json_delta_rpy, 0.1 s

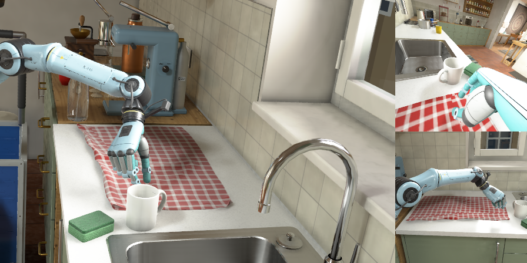R 915 587 61, 25 31 -92, 76 -64 -1, 14, tips 18 33 148, 18 78 149, 7 52 88, -12 48 78, -25 46 71. Camera 2249 284 711, -89 30 -34, 28 95 11

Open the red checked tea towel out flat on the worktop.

{"arm": {"position": {"x": 4.8, "y": -2.4, "z": -2.5}, "rotation": {"roll": 0.4, "pitch": -0.2, "yaw": -1.1}, "grip": 0.16}}
